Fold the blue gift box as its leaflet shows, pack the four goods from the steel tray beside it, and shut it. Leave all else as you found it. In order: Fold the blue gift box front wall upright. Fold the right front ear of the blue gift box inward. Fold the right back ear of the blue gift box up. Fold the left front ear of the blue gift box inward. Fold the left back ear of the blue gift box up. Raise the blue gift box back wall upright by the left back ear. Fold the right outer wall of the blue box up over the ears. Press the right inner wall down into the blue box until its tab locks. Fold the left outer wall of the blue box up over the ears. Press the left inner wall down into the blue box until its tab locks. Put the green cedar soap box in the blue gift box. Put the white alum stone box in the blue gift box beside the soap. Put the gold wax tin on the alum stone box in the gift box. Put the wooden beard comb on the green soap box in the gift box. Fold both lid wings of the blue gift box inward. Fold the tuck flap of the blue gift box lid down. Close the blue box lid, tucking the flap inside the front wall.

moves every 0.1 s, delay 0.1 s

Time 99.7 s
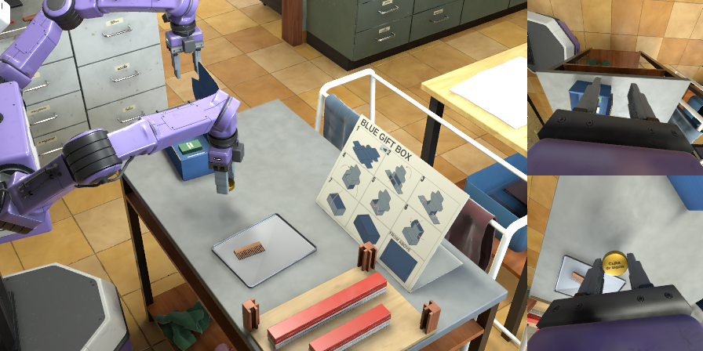C539 R469764565500600499517501599043e414694504 L442748665500600498591501541049e360703678

R464494566500474500500e503496537
R469494569501475500500e504500543
R473495570501476500500e505504548
R477495572501476501500e504508553
R479498570501477501500e504511555
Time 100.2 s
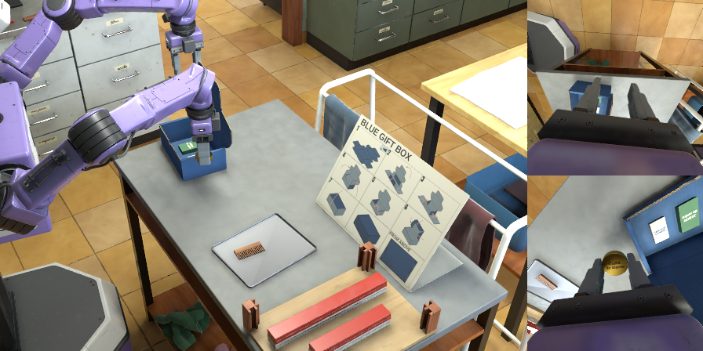C539 R456762591500600499483501599043e415694521 L442748665500600498591501541049e359703678

R483510562501479501500e505516550
R486526550500483500500e506519541
R492545530500489500500e510522526
R498557513e512522513
R501553503e512519504
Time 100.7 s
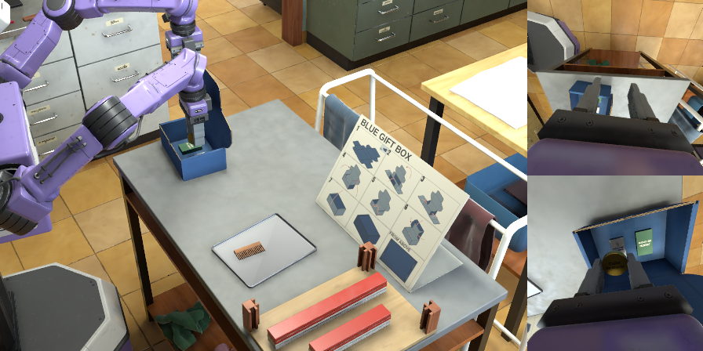C539 R450769612499600499460501592043e418701537 L442748666500600498591501541049e359703678

R501541499501499499500
R500523499
R500511499
hold
hold
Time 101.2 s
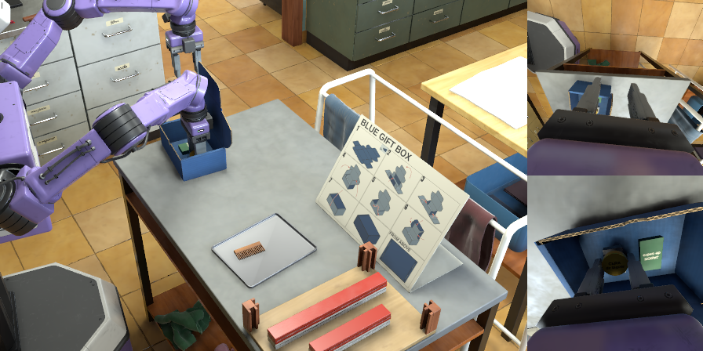C539 R450781612500600500459500591043e420705537 L442748665500600498591501541049e359703678

hold
R500503499500500501500
hold
R500500500500500500500
hold
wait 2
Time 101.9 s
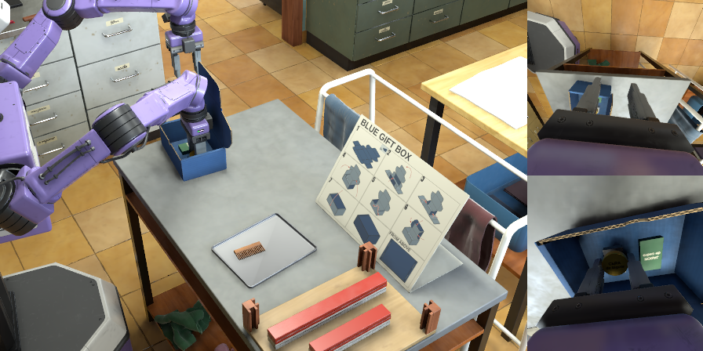C539 R450781612501600500459500591043e420704537 L442748665500600498591501541049e359703678

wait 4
R500500500500500500516
hold
hold
hold
R500495500
R500476501500500501500
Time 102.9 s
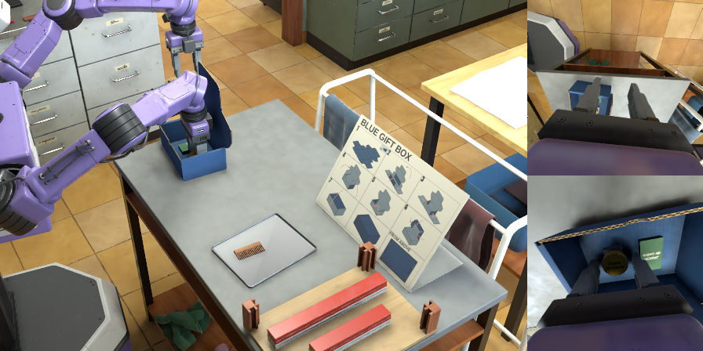C539 R450781612501600500459500591059e420704537 L442748665500600498591501541049e359703678

R500456500
R500440498e488481495
R501438489500500500497e489480488
R507455470e495483472
R513477450500500500497e500488456
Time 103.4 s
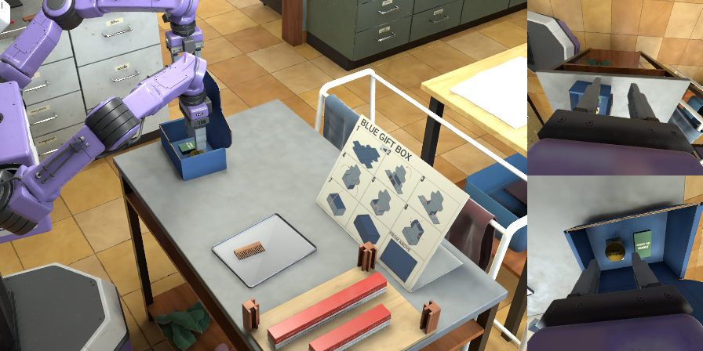C539 R451764611500600500459500591056e416698533 L442748666500600498591501541049e359703678

R517495436e503493444
R519503430500500500497e503498440
R520506428e501502440
R521508428499500500497e499506442
R524510428e498510445
